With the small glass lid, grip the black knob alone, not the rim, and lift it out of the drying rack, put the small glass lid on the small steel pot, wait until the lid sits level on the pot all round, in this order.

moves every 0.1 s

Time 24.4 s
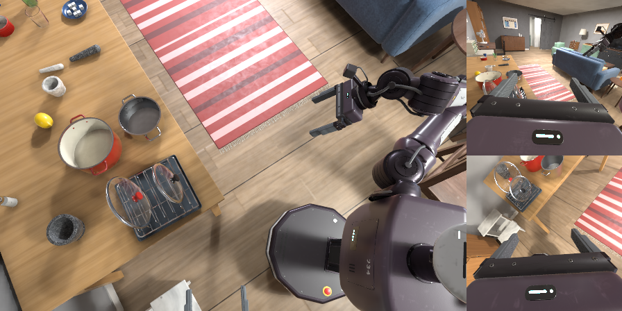C572 R555677335433575497519521596110e662669349 L489668225493507600600500507110e547711130

R501500500 L501499500
B501496504
B505487515
B511476529
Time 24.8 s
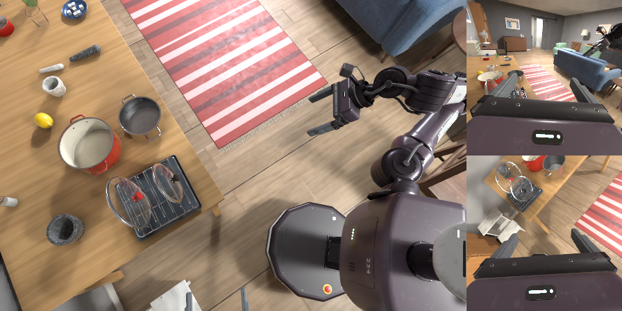C572 R552677336434575495516521597110e659669352 L489668224490507599600500510110e548711131

R500501504 B516465541
L500500505 B520455552
B523448560
B526445564
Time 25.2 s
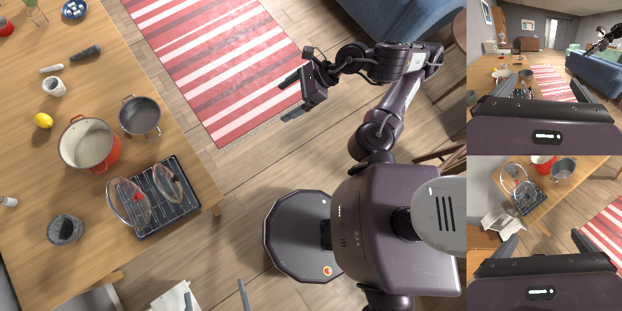C572 R530677347435575483500521598110e636669378 L487668227474507596596500526110e560711142

B526445565
B525448563
B522452557
B519459549
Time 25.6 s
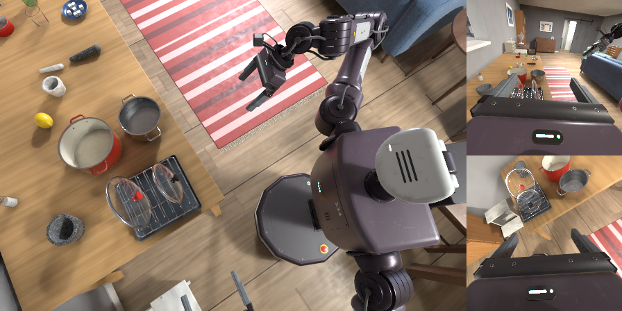C572 R504678354440575472481522596110e602669404 L484668228456507590590500544110e573711159

B514468537
B509479524
B504491511
hold
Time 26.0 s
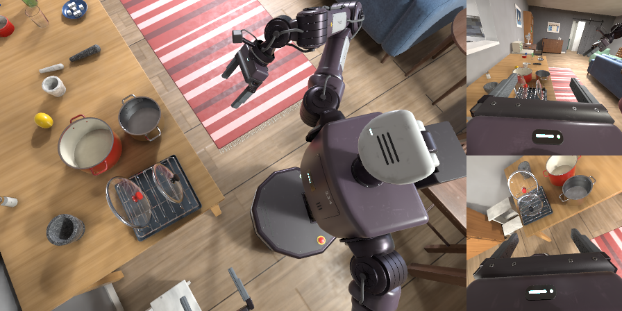C572 R495678355442575468475522594110e586669413 L484668228451507587587500549110e577711166

hold
hold
hold
hold
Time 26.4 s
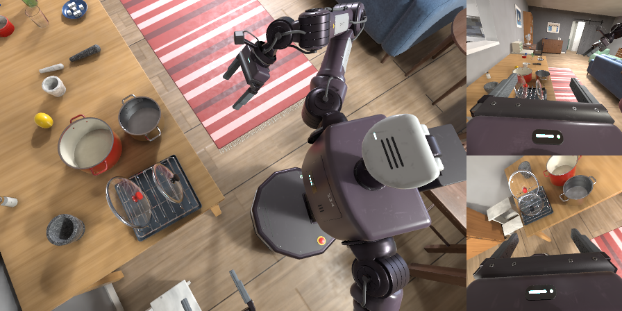C572 R496677354442575468475521595110e586669413 L484668227451507587587500549110e577711166

hold
hold
hold
R495506495500500499460e500494500
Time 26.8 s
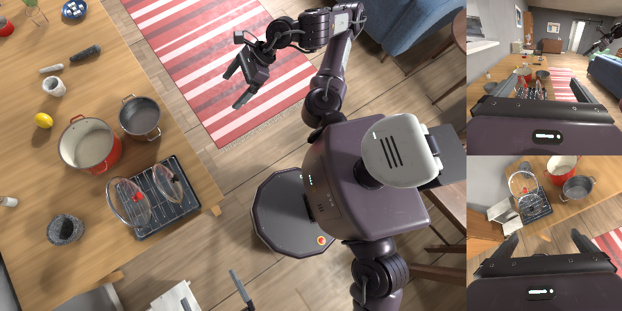C572 R496678354442575468475521595110e586669413 L484668227451507587587500549110e577711166

R488514490499499499460e498491499
R482520485498498498460e487492503
R478524481498498498500
R474529477498498498462
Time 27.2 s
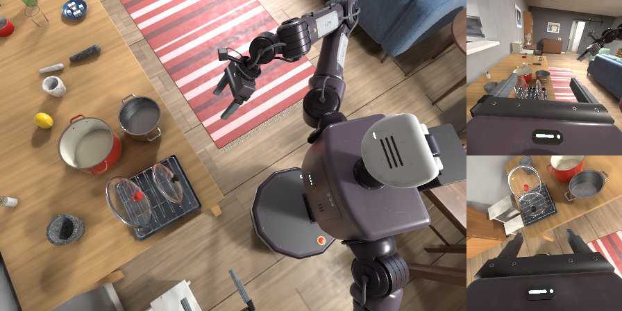C572 R486688347445576465474524593082e580665414 L484668227451507587587500549110e577711166

R472532475497498498500
R472533474497498497500
R473533473497498497500
R472533473497498497500
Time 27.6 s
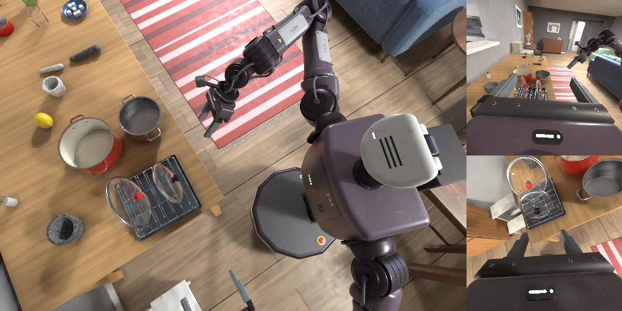C572 R475701336450577460472530591066e559666417 L484668227451507587587500549110e577711166

R473533473498497497500
R473534473498497498500
R474534472497498498500
R475534473497498497500
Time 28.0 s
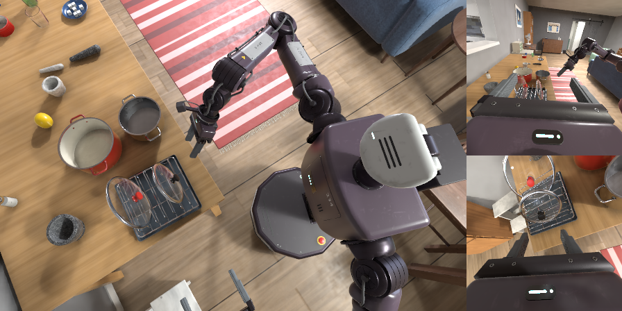C572 R463716324456577455470535589066e536680413 L484668227451507587587500549110e577711166

R476534473498498497500
R480531476498498498500e472525482
R485525481498499499500
R490517487499499500500
